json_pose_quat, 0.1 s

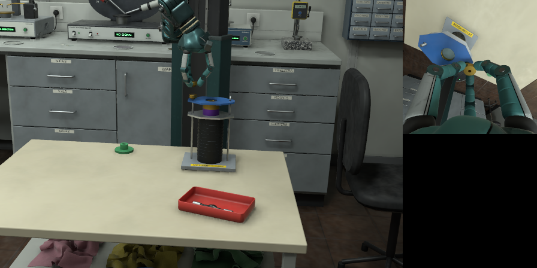R 477 285 275, 0 0 -100, 41 -91 0, 19, tips 0 -18 152, 15 9 152, -15 9 152. Base. Camera 1868 1031 602, -85 -44 -30, -46 89 3
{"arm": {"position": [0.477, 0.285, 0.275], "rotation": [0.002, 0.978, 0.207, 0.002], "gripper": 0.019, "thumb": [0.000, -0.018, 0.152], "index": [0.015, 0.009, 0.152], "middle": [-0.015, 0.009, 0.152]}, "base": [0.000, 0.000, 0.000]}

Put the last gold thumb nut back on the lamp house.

{"arm": {"position": [0.446, 0.331, 0.278], "rotation": [-0.002, 0.958, 0.286, 0.002], "gripper": 0.005, "thumb": [0.000, -0.006, 0.147], "index": [-0.001, 0.000, 0.143], "middle": [0.001, -0.001, 0.143]}}
